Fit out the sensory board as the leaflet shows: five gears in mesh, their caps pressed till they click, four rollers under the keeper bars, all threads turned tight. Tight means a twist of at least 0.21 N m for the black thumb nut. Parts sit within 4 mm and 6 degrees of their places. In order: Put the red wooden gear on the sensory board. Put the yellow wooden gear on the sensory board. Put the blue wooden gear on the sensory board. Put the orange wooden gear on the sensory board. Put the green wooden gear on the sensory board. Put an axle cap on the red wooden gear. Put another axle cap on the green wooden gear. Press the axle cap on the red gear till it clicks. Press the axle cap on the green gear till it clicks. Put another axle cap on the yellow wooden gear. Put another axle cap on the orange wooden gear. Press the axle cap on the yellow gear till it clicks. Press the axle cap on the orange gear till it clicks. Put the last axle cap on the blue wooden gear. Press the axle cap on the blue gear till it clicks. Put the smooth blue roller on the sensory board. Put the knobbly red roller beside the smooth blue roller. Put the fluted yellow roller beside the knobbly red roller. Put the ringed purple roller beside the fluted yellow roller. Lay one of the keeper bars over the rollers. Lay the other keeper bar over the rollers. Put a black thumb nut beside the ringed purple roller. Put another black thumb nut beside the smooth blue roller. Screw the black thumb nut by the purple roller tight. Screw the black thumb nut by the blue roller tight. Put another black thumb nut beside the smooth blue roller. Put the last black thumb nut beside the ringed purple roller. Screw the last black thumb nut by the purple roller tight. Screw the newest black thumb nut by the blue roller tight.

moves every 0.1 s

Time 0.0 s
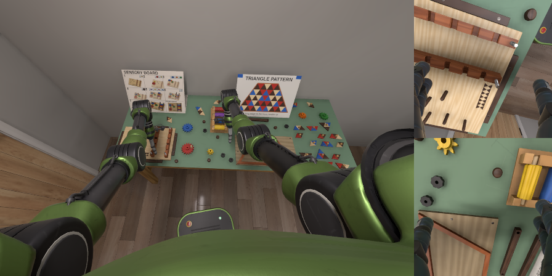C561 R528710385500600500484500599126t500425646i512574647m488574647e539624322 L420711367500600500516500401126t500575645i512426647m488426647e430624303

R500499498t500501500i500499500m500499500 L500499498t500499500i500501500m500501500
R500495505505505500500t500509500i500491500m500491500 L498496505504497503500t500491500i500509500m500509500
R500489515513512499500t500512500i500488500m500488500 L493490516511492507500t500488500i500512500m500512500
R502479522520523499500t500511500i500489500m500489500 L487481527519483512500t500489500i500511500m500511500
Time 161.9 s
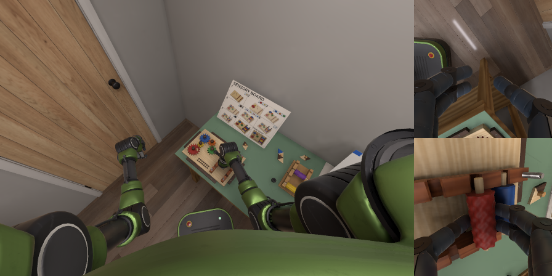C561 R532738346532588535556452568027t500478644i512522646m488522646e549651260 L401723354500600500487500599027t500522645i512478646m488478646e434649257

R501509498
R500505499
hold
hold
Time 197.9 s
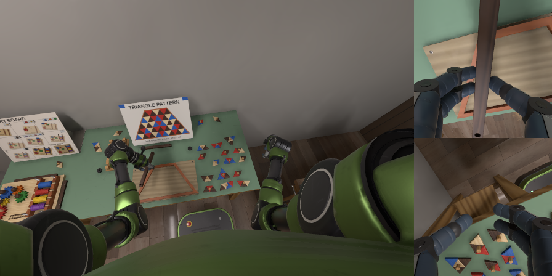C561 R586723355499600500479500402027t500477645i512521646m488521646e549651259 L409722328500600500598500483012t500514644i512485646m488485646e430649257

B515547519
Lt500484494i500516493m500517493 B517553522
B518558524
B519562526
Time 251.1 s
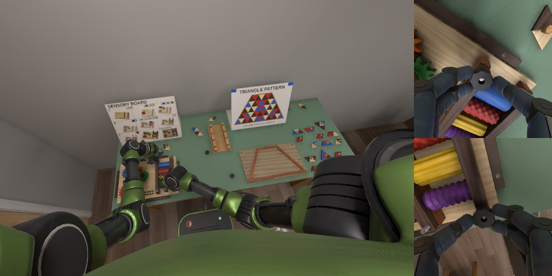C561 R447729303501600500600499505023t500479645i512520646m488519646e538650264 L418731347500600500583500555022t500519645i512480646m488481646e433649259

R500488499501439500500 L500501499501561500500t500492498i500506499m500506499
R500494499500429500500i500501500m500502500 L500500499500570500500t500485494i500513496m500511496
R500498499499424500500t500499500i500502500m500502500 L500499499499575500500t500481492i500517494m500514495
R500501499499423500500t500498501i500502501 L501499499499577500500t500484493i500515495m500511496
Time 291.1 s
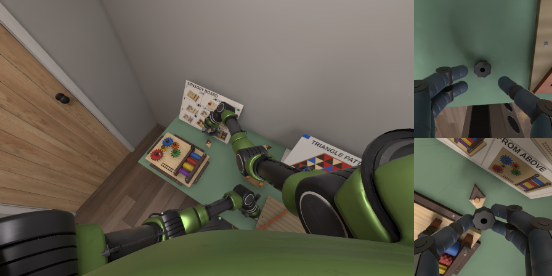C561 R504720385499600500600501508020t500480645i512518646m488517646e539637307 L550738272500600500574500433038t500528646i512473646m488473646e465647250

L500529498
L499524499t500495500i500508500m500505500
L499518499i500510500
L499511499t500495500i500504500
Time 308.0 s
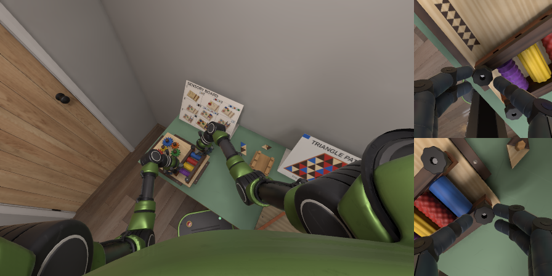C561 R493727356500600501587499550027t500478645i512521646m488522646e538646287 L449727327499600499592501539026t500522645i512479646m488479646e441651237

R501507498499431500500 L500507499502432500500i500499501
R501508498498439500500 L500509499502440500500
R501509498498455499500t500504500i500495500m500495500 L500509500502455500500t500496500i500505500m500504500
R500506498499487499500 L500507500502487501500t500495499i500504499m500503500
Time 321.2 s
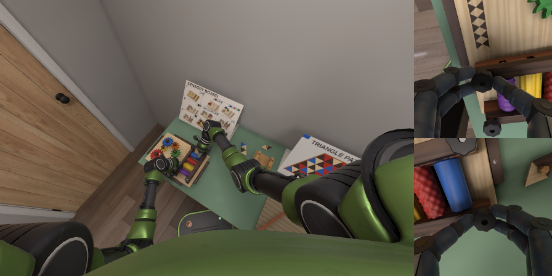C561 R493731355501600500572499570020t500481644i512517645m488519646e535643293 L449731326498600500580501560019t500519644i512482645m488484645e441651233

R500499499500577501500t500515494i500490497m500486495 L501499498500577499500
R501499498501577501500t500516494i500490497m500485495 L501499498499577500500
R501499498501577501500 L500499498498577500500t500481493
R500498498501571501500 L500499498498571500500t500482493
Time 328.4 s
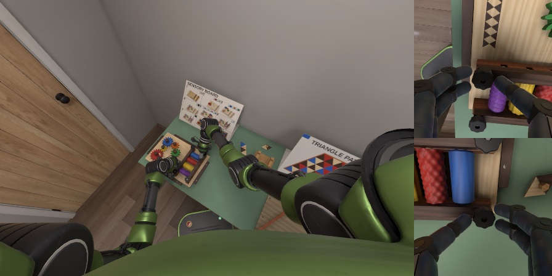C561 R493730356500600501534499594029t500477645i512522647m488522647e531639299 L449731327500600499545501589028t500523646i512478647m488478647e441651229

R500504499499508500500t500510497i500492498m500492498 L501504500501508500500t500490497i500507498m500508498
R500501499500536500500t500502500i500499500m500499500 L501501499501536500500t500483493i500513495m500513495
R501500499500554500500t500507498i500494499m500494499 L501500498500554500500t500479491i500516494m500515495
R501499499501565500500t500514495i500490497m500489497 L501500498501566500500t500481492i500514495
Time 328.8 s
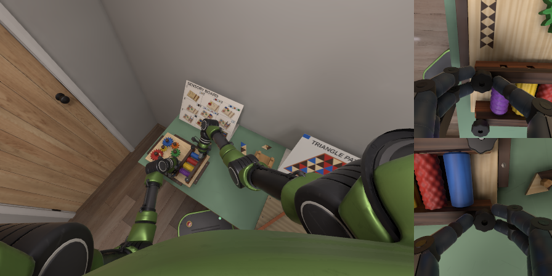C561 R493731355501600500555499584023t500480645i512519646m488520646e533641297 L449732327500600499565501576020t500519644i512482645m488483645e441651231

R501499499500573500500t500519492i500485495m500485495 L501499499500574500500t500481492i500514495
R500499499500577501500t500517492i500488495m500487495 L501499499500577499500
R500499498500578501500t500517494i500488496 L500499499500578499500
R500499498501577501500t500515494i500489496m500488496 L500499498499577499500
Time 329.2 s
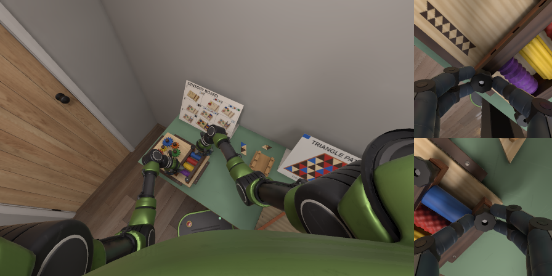C561 R493732356501600500599499513020t500481644i512518646m488519646e540647282 L450732327499600500600501500020t500519644i512482645m488483645e440651243

R500499498501571501500t500514495 L500499498499572499500
R500499498501565501500 L500499499499565500500
R500498497501553501500t500511496i500492497m500491497 L500498499499553500500t500486495i500511497m500510497
R499493497502520501500t500504499i500497499m500497499 L500493499499520500500t500495499i500504499m500503499
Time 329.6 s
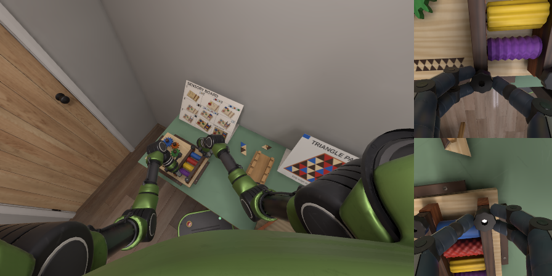C561 R493732356501600499580499440021t500481645i512518646m488519646e543650271 L449732326500600501572501430020t500519644i512482646m488483645e440650255

R498487497501484501500t500499500i500501500m500501500 L500487500499484500500t500501500i500499500m500499500
R498484497501455500500t500498500i500502500m500502500 L501484500499455500500t500501500m500499500
R499487498500438500500m500503500 L501487500500438500500
R499494498500429501500t500499500i500501500 L501494498500430499500i500498500m500499500
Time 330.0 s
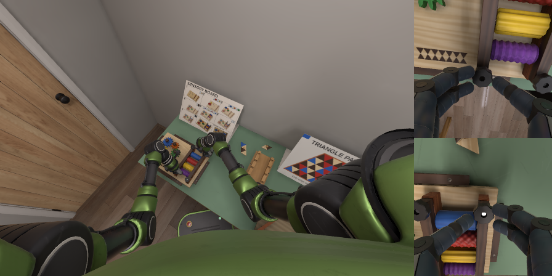C561 R493728355502600500595499469024t500479645i512520646m488520646e543650273 L450728327499600500591501458022t500521644i512481646m488481646e440651251

R499498500499425501500t500499500i500502500m500502500 L500499499501425499500t500502500m500497500
R500499500499423501500t500498500i500502500 L500501500501424499500t500502501i500497501m500497501
R500501500499423501500i500502500 L500503500501423500500t500503501m500497501
R501504499499426500500t500498501 L500505500501426500500
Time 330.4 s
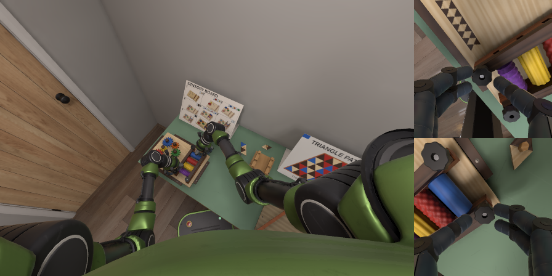C561 R493728356501600501584499554028t500477645i512522646m488522646e538645288 L449728327500600499590501543027t500523645i512478646m488479646e441651236

R500507498499434500500 L500507499501434500500
R501508497498442499500 L500509499502442500500
R501508498498459499500t500505500i500496500m500496500 L500509499502460501500t500496500i500504500m500504500
R500505499499491499500 L501506500502492501500
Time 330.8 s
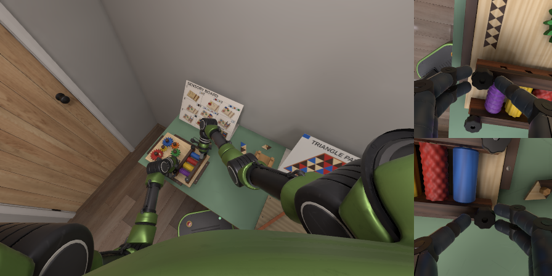C561 R493731355500600501529500596028t500477646i512522646m488522646e530639300 L449731327500600499540501591028t500523645i512478647m488478647e441651228

R500502499500522500500m500501501 L501503499501523500500t500496500i500504500m500504500
R500500499500546500500t500503498m500498499 L501500499501546500500t500497499i500503499m500503499
R501500499500561500500t500508496i500495498m500492497 L501500499500560500500t500491496i500507497m500508497
R500499499500570500500t500514494i500490496m500488496 L502500499500570500500t500485494i500510496m500511496
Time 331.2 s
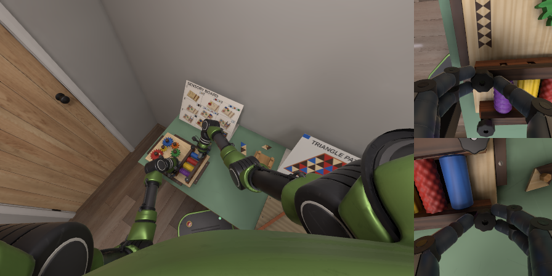C561 R493731355501600500563499578022t500481644i512518646m488521646e534642295 L449732327499600499572501570022t500520645i512482646m488481646e441651232

R500499499500575501500t500514494i500489496m500488496 L501499499500575499500t500490497i500506498m500507498
R500499499501577501500t500515494i500488496m500488496 L501499499500577499500t500490497i500507498m500508498
R501498499501577501500t500515494m500487496 L501498499500577499500t500488495i500509497m500510496
R500498498501575501500t500516494i500487496m500486496 L501499499500574499500t500486495i500510497m500512496
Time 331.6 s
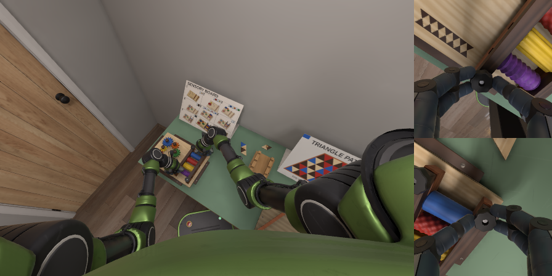C561 R493732356502600500600498501019t500482644i512517645m488519646e540648280 L450732326499600501599501489020t500519644i512482646m488481646e440651245

R500498498501568501500 L500498499499568499500t500487495m500511496
R500498498501561501500 L500498499499561500500
R499495497502537501500t500508497i500494498m500494498 L500495499499537500500t500493497i500505498m500506498
R499490497502501501500t500500499i500501500m500501500 L500490499499501501500t500499500i500500499m500501500
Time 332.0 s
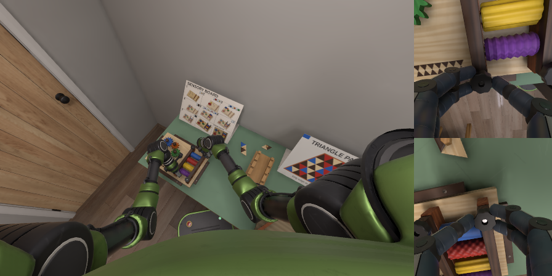C561 R493732356501600499577499436019t500482644i512517646m488519646e543650270 L450732326500600500568500427020t500519644i512482646m488481646e440650256

R498485497501468500500t500499500i500502500m500502500 L500485499500468501500t500501500i500499500m500499500
R498485497500445500500t500499500m500502500 L500485499500446501500t500502500i500498500m500499500
R499490498500433500500 L500491499500434500500
R499496499500426501500t500498500i500502500m500501500 L500497500500427499500i500497500m500498500
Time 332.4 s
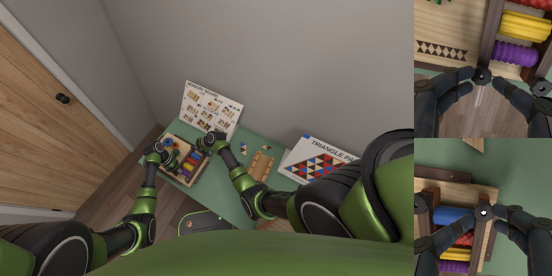C561 R493728356502600500598498479023t500480644i512519646m488521646e542649275 L450728327499600500594501467023t500521644i512481646m488480646e440651249

R499499501499424501500t500497501i500503500m500501500 L500500501501424499500t500502501i500497501m500498500
R500505501499423501500t500497501m500501500 L501502501501423500500t500502501m500498500
R500512499499425500500m500501500 L500504500501423500500t500502501
R501512497498443500500t500498501i500501501 L500506499501430500500
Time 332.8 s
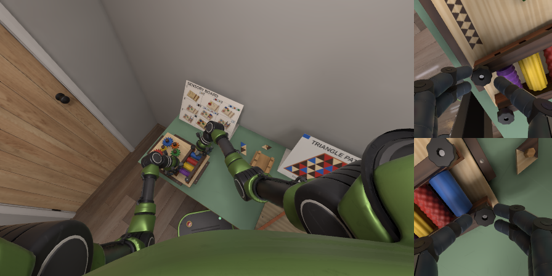C561 R493729356501600501578499563027t500477645i512522646m488522646e536644290 L449728327499600498585502553028t500523645i512478647m488478646e441651235

R500507497498467500500m500501500 L500508499502438500500
L500509499502446501500
L501507500502462501500
L501504501502479500500
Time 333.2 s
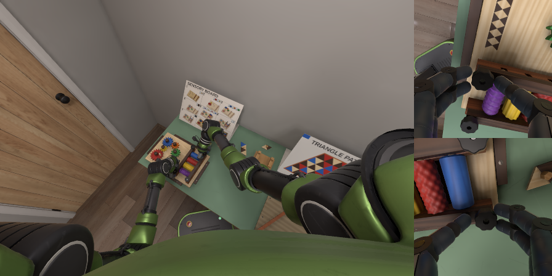C561 R493731355500600500557500582030t500476646i512522647m488523646e533641296 L449731327500600498534501594028t500523645i512478647m488478646e440651228

L501501500
L500500499501498500500
hold
Rm500499501
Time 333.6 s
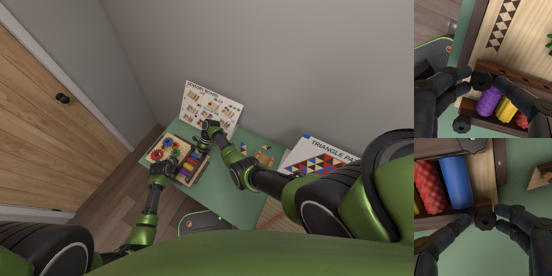C561 R493731355500600500557500582030t500476646i512522647m488523646e533641297 L449732327500600500528500596028t500523645i512478647m488478646e440651227

R501499499500506500500t500503500i500498500m500500501 L501500499500506501500t500495500i500505500m500505500
R501499499501521500500t500506498i500495498m500496499 L500500498500522501500
R502500500501537500500t500514495i500489496m500489496 L500500499500537501500t500499500i500501500m500501500
R502500500501550501500t500522490i500482493m500482493 L500499499500550500500t500495498i500505498m500503499
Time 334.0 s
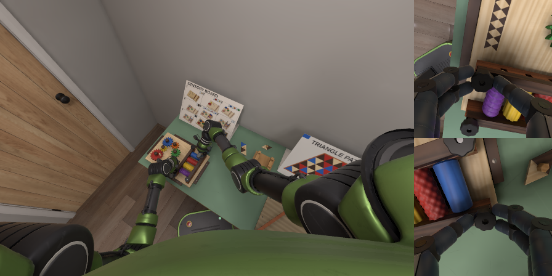C561 R493731355501600500572499570022t500481644i512519646m488521646e535643293 L449732327499600499546501589023t500521646i512480647m488481647e441651229

R502500500500561501500t500519492i500484495m500485495 L501499499500561500500t500491496i500507497m500505498
R501499500500570501500 L501499499500570499500t500489495i500508497m500507497
R501499499500575500500 L502499498500575499500t500487495i500508497m500508497
R501499499501574501500i500487495 L501499498500574499500t500485494i500510496m500508497
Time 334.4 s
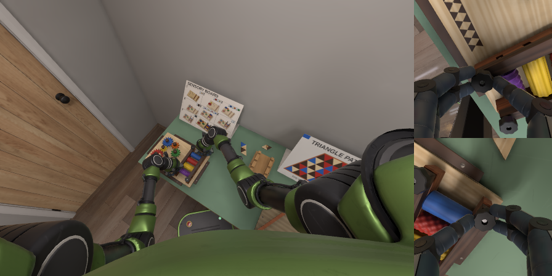C561 R493732356501600499600499501019t500482644i512517646m488518645e541648280 L450732327499600500594501533020t500519644i512482646m488483645e441651238

R501499499501568501500t500517493m500488496 L500498499500568500500t500484494i500512496m500508497
R501499498501561501500m500489496 L500498500499562500500i500514495
R500496498501537501500t500509497i500494498m500494498 L500498500499558500500i500515495m500508497
R500490498501501501500t500501500i500500501m500499500 L500498502499557500500t500484494i500518494m500507498
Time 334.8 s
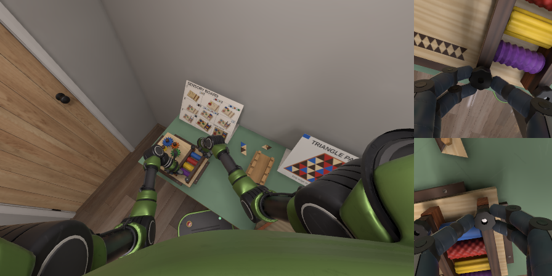C561 R494731356500600499577499436019t500481644i512517646m488518646e543650271 L450732325500600500592500460017t500517644i512479646m488486644e440651250

R500485498501469500500t500499500i500501500m500501500 L501497504500555500500t500488496i500517495m500504499
R500485498501446500500t500499499i500501499m500502500 L502492505500523500500t500496499i500508498m500501500
R500491499501433500500 L503485506500481500500t500501500i500501499m500497500
R500497500500426501500t500498500i500503500m500502500 L503484505500445501500t500502499i500500499m500496500
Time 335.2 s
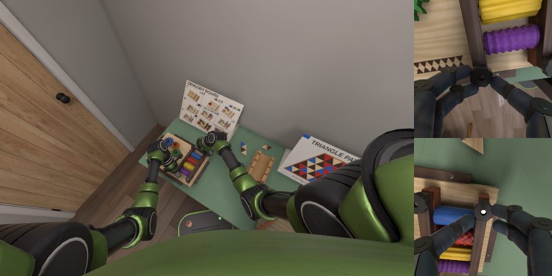C561 R494728356501600501598499479022t500480644i512518645m488520646e543649275 L450731326500600500574500433020t500519645i512478647m488487645e440650255

R500499500499423501500t500498502m500502501 L502487503500429501500i500499499m500497500
R500505499499423500500t500497502i500503501m500502501 L501495499500424500500t500501500i500499500m500496500
R500511498499426500500t500499502i500499501m500499501 L500499498501423500500t500503501m500495501
R499512497499463500500t500501500i500499500m500499500 L499506499501422500500t500504502m500495502
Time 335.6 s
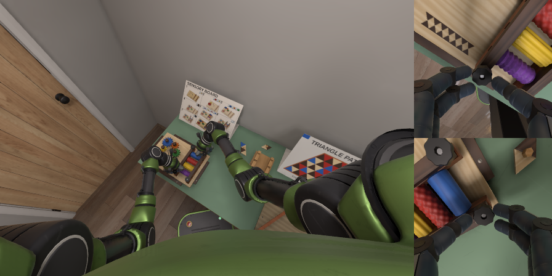C561 R493730356500600502578499562027t500477645i512521646m488522647e537644290 L449728327499600499599501510023t500520644i512477646m488483644e440651241

R499507498499511500500t500509497i500493498m500493498 L499513499501424500500t500501501i500501500m500498502
R500503498499552500500t500502500i500499500m500499500 L500513500502443499500t500498501i500504500m500502501
R501500498499571501500t500508497i500494498m500493498 L502508499503467500500t500501501m500503501
R501500498499577501500t500514495i500489497m500486496 L501502499i500504500m500501500
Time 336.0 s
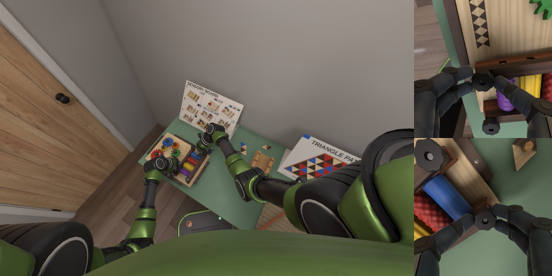C561 R493732356501600501594499535023t500481645i512519646m488521647e539646285 L450731327500600499569500572024t500521645i512480646m488481647e441651231

R500499499500578501500t500518492i500486495m500483494 Li500504500m500499500
R500499499500572501500t500516494m500488496 Lt500497499i500501500m500502499
R500499498501565501500t500515494i500488496 L500500499500500500500t500487495i500508497m500510497
R500498498501554501500t500511496i500492497m500492497 L500500499t500478491i500514495m500517494
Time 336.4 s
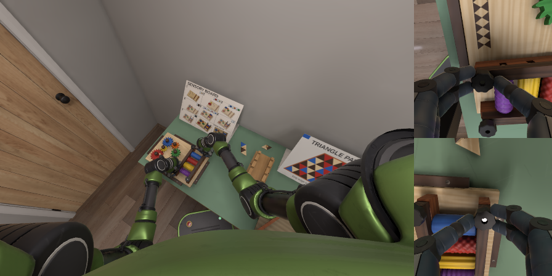C561 R494732356501600499589499454019t500482644i512517646m488518646e542650273 L450732327500600500567500574022t500520645i512482646m488481646e441651231

R499493497501521501500t500504499i500497499m500497499 Lt500479491i500515494m500517494
R499488497501486501500t500500499i500501500m500501500 Lt500483493i500512495m500515494
R500485499501456501500t500499500i500501500m500503500 Lt500484494i500511496m500514495
R500488499501439500500t500499499i500501499 Lt500482492i500512495m500516494
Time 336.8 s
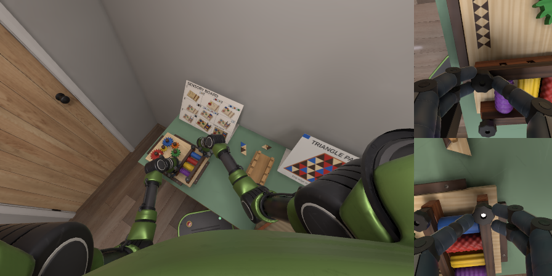C561 R493729356501600500588499453022t500480644i512519646m488518646e543650272 L450732327500600500567500574019t500519644i512484645m488483646e441651231

R500494499500430501500i500501500m500503500 Lt500479491i500514494m500517493
R499497499500425501500t500498501i500502501m500503501 Lt500477490i500516494m500519493
R499501500499423501500t500498501i500502501 Lt500481492i500513495m500516494
R499508499499423500500t500498501 Lt500485494i500510496m500514495
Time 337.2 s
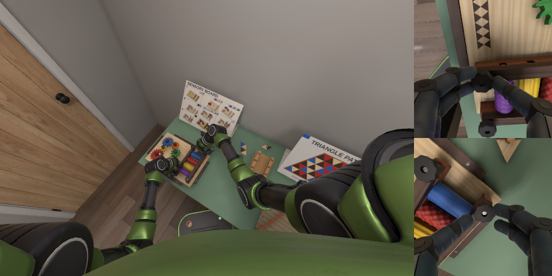C561 R493728356500600501594499534026t500478645i512521646m488522646e539647284 L449732327500600500567500574018t500519644i512484645m488483646e441651231

R500513498499432500500t500503501i500495500m500495500
R500510497499456500500i500495500m500495500
R500504498499479500500t500504500m500495500
Ri500498499m500498499
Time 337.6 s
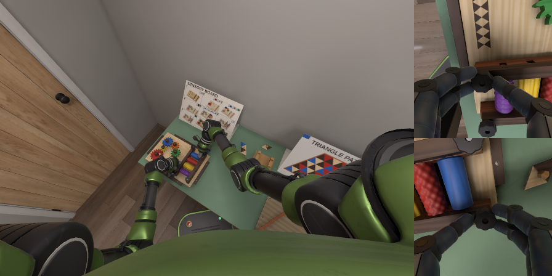C561 R493731355499600501558500581023t500480646i512520647m488520647e534642295 L450732327500600500567500574019t500519644i512484645m488483646e441651231

Rt500511496i500490497m500490497
R500500498t500520491i500483494m500483494
Rt500524488i500478491m500479492
hold
Ri500478491
Rm500479492
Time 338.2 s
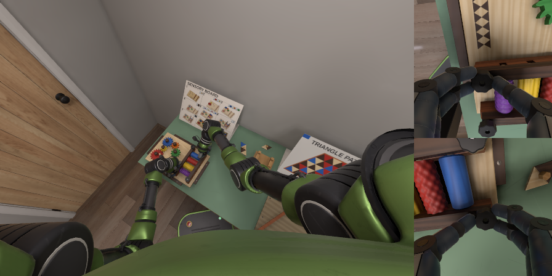C561 R493731355500600501557499582019t500483644i512519646m488519646e534641296 L450732327500600500567500574019t500519644i512484645m488483646e441651231

Rt500522490
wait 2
R500500499500517500500 L500499498500517500500
R500500499500535500500 L500499498500535500500
R500500499500549500500 L500499498500549500500t500483493i500511496m500515494
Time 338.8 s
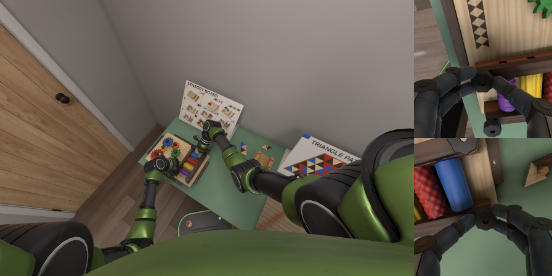C561 R493731356500600501569499573019t500482644i512518646m488519647e535643293 L450732327499600500577501563019t500520644i512484645m488483646e441651233

R500499499499550501500 L500499499500551500500t500480492i500513496m500516494
R501499496499537501500i500484494m500477491 L501499498500537499500t500477491i500514495m500518493
L501499496499521499500t500476490i500514495m500519492
Ri500488495m500475490 L501499496m500521491
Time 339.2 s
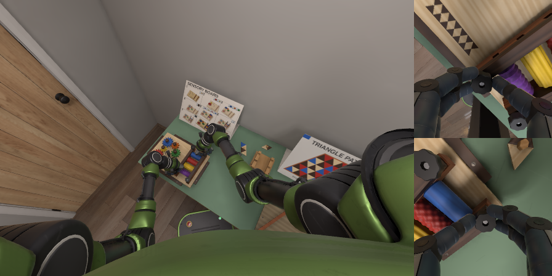C561 R493731356500600500594500535018t500483644i512514645m488521647e539646285 L450732326500600501597500523018t500519644i512486645m488482646e441651238

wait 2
Rt500516493i500491496m500481493 Lt500483493i500510496m500516494
Rt500505498i500497499m500493498 Lt500494498i500504499m500505498
Rt500499500i500501500m500501500 Lt500501500i500499500m500499500
Rt500498500i500502500m500502500 Lt500502500i500498500m500498500
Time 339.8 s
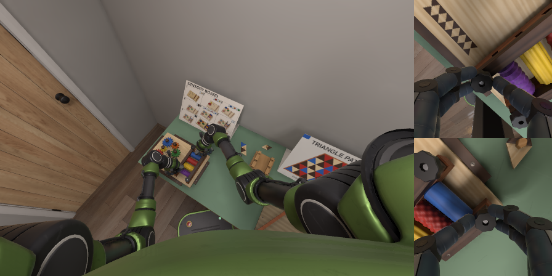C561 R493731356500600501594500534021t500481645i512515646m488523647e539646285 L450732326500600500598500521021t500521645i512484646m488481646e441651240

Rt500497500i500503500m500503500 Lt500503500i500497500m500497500
Rt500497500i500503500m500503500 Li500497500
Rt500497500 Lt500502500m500498500
R501501497t500499500i500502499m500501500 Lt500500499
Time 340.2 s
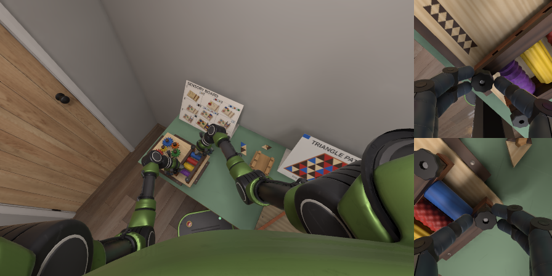C561 R493731356500600501594500533028t500478645i512519646m488526647e539646285 L450732327500600500598500521027t500523645i512480646m488479646e441651240

R501498497 L500497499t500499500
R503486497500501500500i500500499 L500487499t500499500
R506470495501501500500 L497475498501499500500
R517454489505504501500 L488461494501495501500
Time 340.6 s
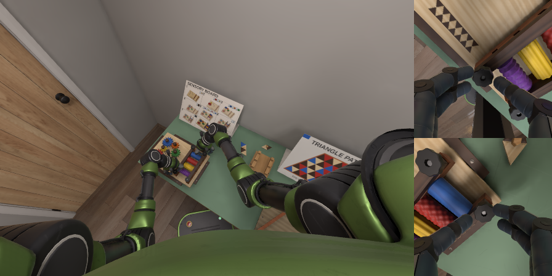C561 R494725355500600501595500532028t500478645i512520645m488526647e540647282 L449727326500600500598500521026t500522644i512480646m488478646e441651239

R530446481509506502500t500495500i500505500m500502499 L476454489502491501500t500504500i500495500m500495500
R546457470512509503500t500491500i500510501m500505499 L460458483502486501500t500508501i500490501m500492500
R555472464513509504500 L448469478503483500500t500508501m500492500
R554488466510508503500t500494501 L442483476503483500500t500506501
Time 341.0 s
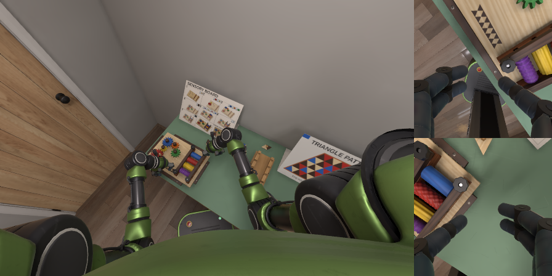C561 R508712347496599514597500523042t500470645i512528646m488530647e548651262 L435714322500600503593499536041t500529645i512472646m488471647e443651232

R545495472507505502500 L442493477503485501500i500497500
R528499484 L449498481502489501500
R513500492502501500500 L459501484501493501500i500499500
R504500498 L474501490500496501500
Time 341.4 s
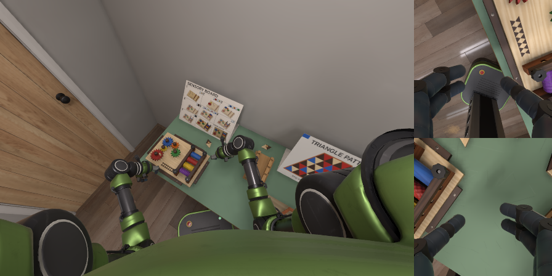C561 R517711341495598519598501520045t500468646i512530646m488531647e551651250 L419713315499600506588498548044t500531646i512470646m488470647e446651229

L487501495
hold
hold
hold
